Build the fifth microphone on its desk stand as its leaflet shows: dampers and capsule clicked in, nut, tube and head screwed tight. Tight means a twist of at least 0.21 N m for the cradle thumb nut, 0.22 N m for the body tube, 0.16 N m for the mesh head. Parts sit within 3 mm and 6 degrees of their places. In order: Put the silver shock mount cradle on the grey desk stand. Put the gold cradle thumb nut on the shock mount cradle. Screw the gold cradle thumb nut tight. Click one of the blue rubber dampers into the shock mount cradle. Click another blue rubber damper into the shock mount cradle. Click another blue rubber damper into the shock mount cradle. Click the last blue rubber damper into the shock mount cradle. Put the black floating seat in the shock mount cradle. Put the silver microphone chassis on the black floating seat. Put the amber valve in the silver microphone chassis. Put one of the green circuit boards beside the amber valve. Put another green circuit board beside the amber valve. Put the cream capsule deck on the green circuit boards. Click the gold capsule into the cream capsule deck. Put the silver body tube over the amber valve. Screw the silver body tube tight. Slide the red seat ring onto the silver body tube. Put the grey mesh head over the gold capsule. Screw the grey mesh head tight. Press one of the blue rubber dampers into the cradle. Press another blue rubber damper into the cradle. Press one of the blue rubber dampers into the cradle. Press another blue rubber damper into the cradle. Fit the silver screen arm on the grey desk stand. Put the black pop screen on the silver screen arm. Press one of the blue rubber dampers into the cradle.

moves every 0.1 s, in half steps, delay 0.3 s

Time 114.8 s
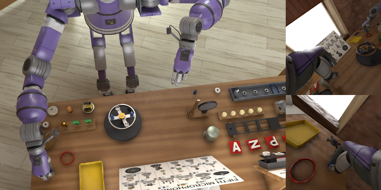C564 R408780297500600497514497401005t515536624i524557626m506553625r490541563e392732396 L541727380496598480520521596022t515472624i524435625m507434625r490460566e593696473

R569440565t502515495i498488496r500500497
R584454579m501498499
R591466587r500501498
R593470586i497488495r500501498
R596472589
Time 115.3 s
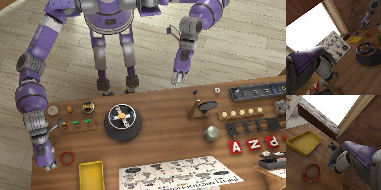C564 R419765308500600496514496401002t514537624i524557626m505550623r490541559e384733401 L541727380496598480520521596022t515472624i524435625m507434625r490460566e593696473

R593472586
R593472586502498499500t502514495i497487495r499501499e521508493
R595472590e532506487
R596472589e544506481
R596474589502500499500
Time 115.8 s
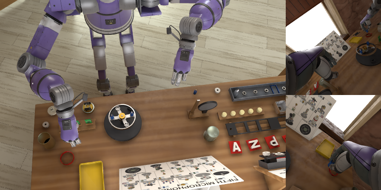C564 R442757330500600496514496401002t515537624i524558626m506551623r490542556e385737402 L541727380496598480520521596022t515472624i524435625m507434625r490460566e593696473

R596474589m499498500r500501500
R593484586
R589500584
R568520561
R542534539
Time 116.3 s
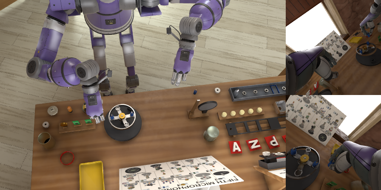C564 R463751350501600496514496401002t515537624i525557626m506551624r489543556e396739398 L541727380496598480520521596022t515472624i524434625m507434625r490460566e593696473

R518534515
R505518504
hold
hold
hold
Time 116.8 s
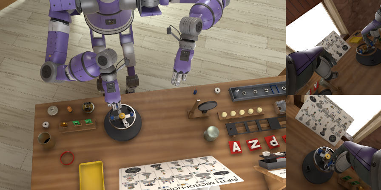C564 R478755364500600496515496401002t514537623i525557626m505551624r489543556e408744398 L541727380496598480520521596022t515472624i524435625m507434625r490460566e593696473

hold
hold
Rt504514495i496486494m501499499
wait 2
R500502500499500498500
R498506501495500496500
R497510504493500495500t502514495i497486495m500500501
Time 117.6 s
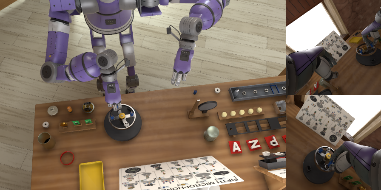C564 R478756364500600496515496401003t515537624i524558626m506551624r489543556e408744398 L541727380496598480520521596022t515472624i524434625m507434625r490460566e593696473

R497512504491500496500e480506509
R499512503493500495500
R498512501
R500514500
R500512500
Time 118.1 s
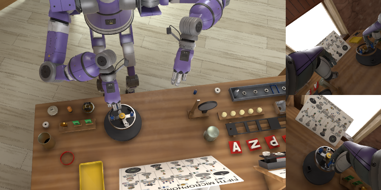C564 R478758365504600491514491401003t515537624i524558626m506551625r489543556e404746400 L541727380496598480520521596022t515472624i524435625m507434625r490460566e593696473

R500512500i497485494
R501512502
R500514500
R500514500
R500500500500500500500
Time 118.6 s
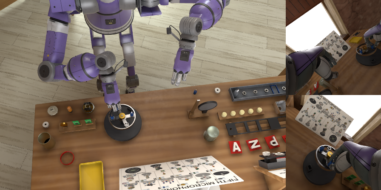C564 R477761365505599490514490402003t515537624i524558626m506551625r489543556e403747401 L541727380496598480520521596022t515472624i524435625m507434625r490460566e593696473

hold
hold
hold
hold
hold
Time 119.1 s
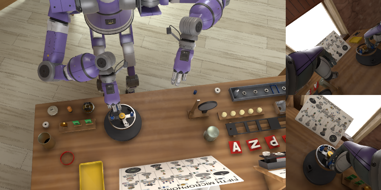C564 R477761365505599490514489402002t515537624i525557626m506551625r489543556e403748401 L541727380496598480520521596022t515472624i524434625m507434625r490460566e593696473

Rt503513496i496487495 L515518506t500502500i500498500m500498500
Rt501506498i498494498 L530538513502498499500
Rt500499500i501500500 L551560522506496499500
Ri501501500m500501500 L562572526509496500500
Rt500498500i500501500m500502500 L571582530511496499500
R502496499t500498500i499502500m500503500 L574586530512494498500
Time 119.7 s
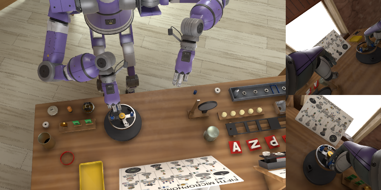C564 R477761365505599490514489402003t515537624i524558626m506551625r489543556e403747401 L544731382496598480519520596025t515473624i524433625m507433625r490460566e593698476

R500472500t500496500i499504500m500505501 L572586531511494496500
R493444499500498500500t500493501i500508499m500515501r500498504 L571586530511494496500
R458430498498492501500t500495500i499506499m500515500r501497506 L568586529511494499500
R417426498496486500500i499503499m500509500r501497507 L563586527511494499500
R386434496494480501500i499500500m500501500r500499506e386462521 L545572521506496499500
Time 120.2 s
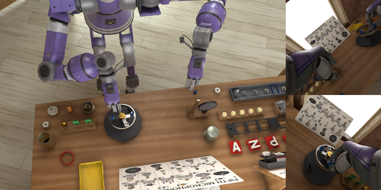C564 R477759365505599490514490402009t514533624i525561626m506554625r489543556e403747401 L561751389498599489515511598026t515474624i524433625m507433625r490460566e592703488

R379442495494478501500t501500500i500499500r500500504e371458539 L527556512504498498500
R377446496494476501500i500499500 L513532507
R375448497493474499500r500500501
R377450496493476499500 L500500500
R382452496493480499500 L500500500
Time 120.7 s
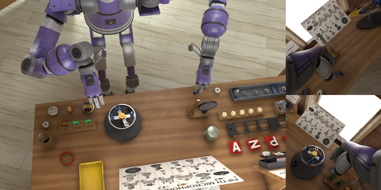C564 R457742364506599487527486405023t515528624i524566625m506566625r490540565e384738403 L574771396499600496512504599026t515474624i524433625m507433625r490460566e592704492

R401458497496484500500
R427470496497490499500
R460484497
hold
hold
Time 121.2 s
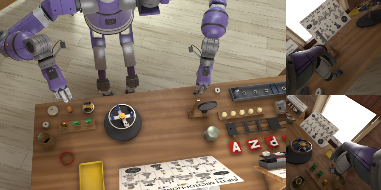C564 R427729363510598482545480413022t515528624i524565625m506565625r490540566e355724425 L575772396500600496512504599026t515474624i524433625m507433625r490460566e592704492

hold
hold
hold
hold
L499522498
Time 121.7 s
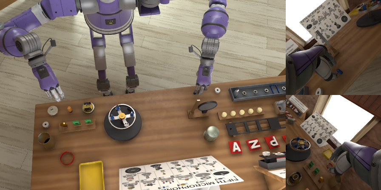C564 R422727362510598482547479414022t515528624i524565625m506565625r490540566e351721430 L575772396500600496511504599026t515474624i524433625m507433625r490460566e592704492

L499540498
L500544500501500502500
L500534500
L500518500
hold
hold
